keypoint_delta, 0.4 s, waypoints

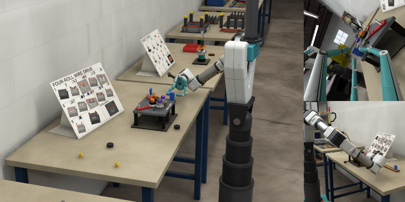R 112 798 2278, -29 1 -96, 0 100 1, 38, tips 0 -26 200, 22 13 200, -22 12 200. Base. Camera 927, 0 35 94, 100 1 0

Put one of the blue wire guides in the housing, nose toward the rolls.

R501469500497537495502535512t500500500i500500500m500500500 B500500500
